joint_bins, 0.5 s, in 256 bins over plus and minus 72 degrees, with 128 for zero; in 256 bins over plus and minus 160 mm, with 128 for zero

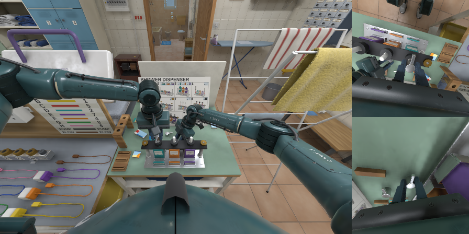R joints 64 17 -85 65 -87 69 -74, 488 -9 17, -19 38 -90, -90 -44 0, 22. L joints 100 28 -107 108 95 -76 -101, 409 78 170, 0 0 -100, -3 100 0, 23. Torso joints 452. Base. Head 0 44. Camera 112 0 565, 72 0 -69, 0 -100 0

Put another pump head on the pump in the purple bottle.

129 128 128 129 128 129 129 32 128 128 128 128 128 128 128 88 128 128 128 128 128 128
